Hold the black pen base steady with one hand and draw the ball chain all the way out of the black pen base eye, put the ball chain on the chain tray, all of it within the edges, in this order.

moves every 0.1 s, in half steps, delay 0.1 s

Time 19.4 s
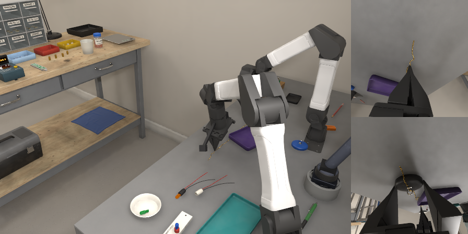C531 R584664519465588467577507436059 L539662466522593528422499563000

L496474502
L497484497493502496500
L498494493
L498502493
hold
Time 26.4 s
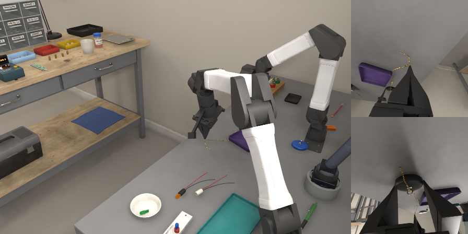C531 R584664519465588467577507436059 L528653471521593529422498562000

L425504464
L427506458
L430508455
L433508455
L439508455
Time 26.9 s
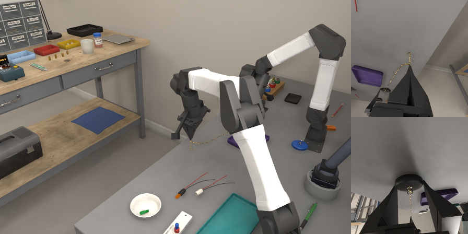C531 R584664519465588467577507436059 L514652467521594528421499562000

L447508463
L461508472
L475508483
hold
L497510497
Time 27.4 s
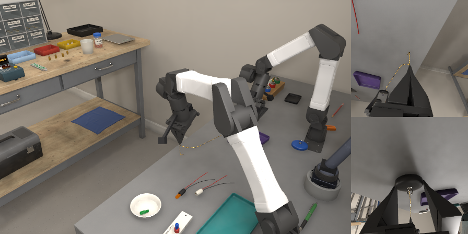C531 R584664519465588467577507436059 L505652460521594527422500562000

hold
hold
R500500500500500500516 L501504501500502497500
R500498500 L506494503503504500500
R501492501 L510480504506508503500
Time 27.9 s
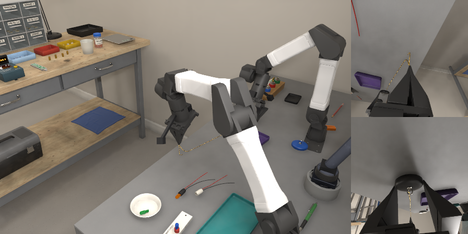C531 R583664520465588467577507436066 L505652460522594527422500563000

R508484500 L517462505509512508500
R511466502 L526438505512518514500
R516448509 L533410506518522519500
R516426521 L540382512524528527500
R519410536 L542364517527532536500
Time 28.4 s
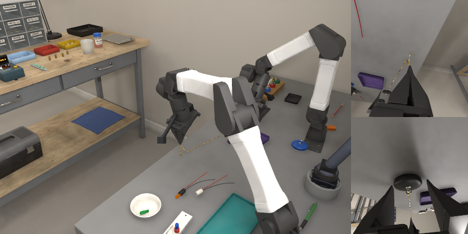C531 R584663519466588466577505436075 L507650459521594527425498566000

R530404544 L543360518527536538500
R540404548 L543364518523538543500
R550408546 L542370517520540546500
R551412542 L540374512518540546500
R547424532 L539374511515542549500
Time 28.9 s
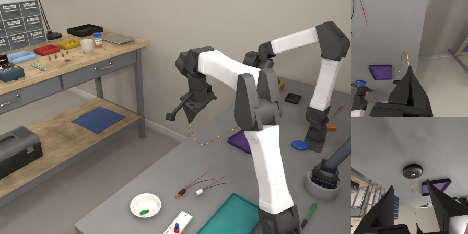C531 R588650528464588469575508434075 L515629463511592538440476576000

R539438522 L536368508515542549500
L536362508516544550500
R518476501 L537360507515544552500
R511488497 L537362504515544552500
L538366503515544552500
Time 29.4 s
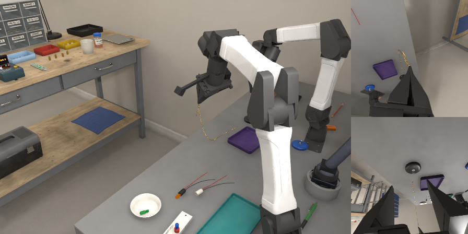C531 R594640533464588469576508435075 L522611466499590544466458584000

L540370501516542550500
L542370498518540549500
L547366499520538546500
L551362501523538546500
L557360503527536541500
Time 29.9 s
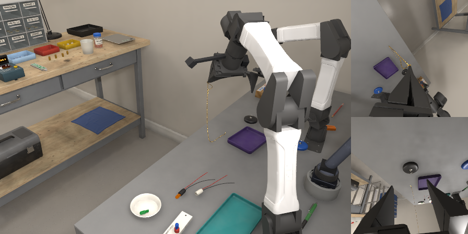C531 R595640532466588467577506436075 L530593469489584554497445584000

L564364504529534537500
L574370505531532531500
L582380508531532526500
L593390511531530520500
L603400515530530514500
